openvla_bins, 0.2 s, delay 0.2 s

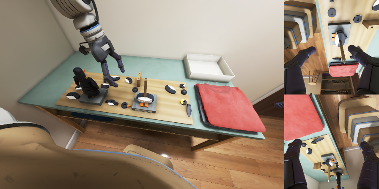R 400 83 258, -23 49 84, -50 68 -53, 126, tips 0 -74 146, 0 74 147. L -95 -74 387, 27 62 73, 18 -78 60, 72, tips 0 44 146, 0 -44 147. Base. Head 20 52. Camera 1296, 0 -61 -79

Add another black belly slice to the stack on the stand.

128 128 128 128 128 128 255 128 128 128 128 128 128 125 126 124 128 128 128 144 128 128 128 128 128 128 128 128 128 128 128
